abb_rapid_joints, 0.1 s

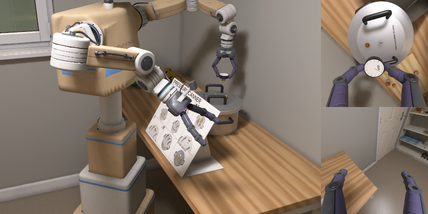R joints 114 65 -122 124 -43 -45 -130, 508 -376 331, 82 -7 -57, -10 -99 -2, 126, tips 0 -75 146, 0 74 147. L joints 112 38 -125 79 -73 21 131, 448 378 257, -1 0 -100, -100 -4 1, 41, tips 0 29 145, 0 -29 146. Torso joints 656. Base. Camera 641 -1278 801, -28 87 -40, 95 31 1
T_ROB_R: MoveAbsJ [113.8,65.1,-122.2,124.5,-42.9,-44.7,-130.2], vmax, fine, tool0;
T_ROB_R: g_MoveTo 126.1;
T_ROB_R: Set_thumb [0.0,-74.5,146.0];
T_ROB_R: Set_index [0.0,74.0,146.9];
T_ROB_L: MoveAbsJ [112.1,37.8,-125.0,78.9,-72.8,20.9,131.5], vmax, fine, tool0;
T_ROB_L: g_MoveTo 41.2;
T_ROB_L: Set_thumb [0.0,28.5,145.4];
T_ROB_L: Set_index [0.0,-29.3,146.3];
Set_torso [655.9];
Set_base [0.0,0.0,0.0];

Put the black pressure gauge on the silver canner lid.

T_ROB_R: MoveAbsJ [113.7,65.2,-122.3,124.5,-42.8,-44.8,-130.3], vmax, fine, tool0;
T_ROB_R: Set_thumb [0.0,-74.2,146.3];
T_ROB_R: Set_index [0.0,73.9,146.9];
T_ROB_L: MoveAbsJ [107.4,31.8,-124.0,73.1,-70.1,20.9,130.2], vmax, fine, tool0;
T_ROB_L: g_MoveTo 26.3;
T_ROB_L: Set_thumb [0.0,11.9,140.7];
T_ROB_L: Set_index [0.0,-5.1,139.2];
